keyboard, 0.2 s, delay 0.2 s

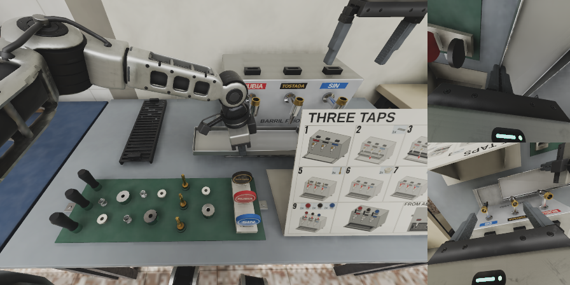R 299 137 371, 0 100 0, -100 0 -1, 101. L 86 386 327, 24 97 0, -2 0 100, 3. Base. Head 8 47. Camera 1204, 0 73 68, 100 0 0

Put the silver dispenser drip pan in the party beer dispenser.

L> d40 f1 w2 x3
